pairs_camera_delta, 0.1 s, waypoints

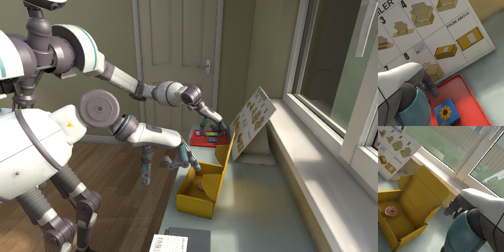R -46 126 604, 19 89 42, 97 -24 9, 85, tips 22 -14 152, 22 129 153, 9 54 93. L 128 56 1209, 2 92 38, -100 -1 7, 35, tips 23 -20 140, 23 -96 142, 8 -54 93. Base. Camera 1346, 1 -92 -39

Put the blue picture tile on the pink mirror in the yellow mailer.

R: position x=+0 y=+0 z=+0 grip=-1 thumb thumb_x=+0 thumb_y=+1 thumb_z=+0 middle middle_x=+0 middle_y=+1 middle_z=+0 | L: position x=-1 y=+9 z=+6 rotation rx=-0.1 ry=+0.3 rz=-0.6 grip=+1 thumb thumb_x=+0 thumb_y=+0 thumb_z=+0 index index_x=+0 index_y=+0 index_z=+0 middle middle_x=+0 middle_y=+0 middle_z=+0 | base forward=+0 left=+0 turn_left=+0.0
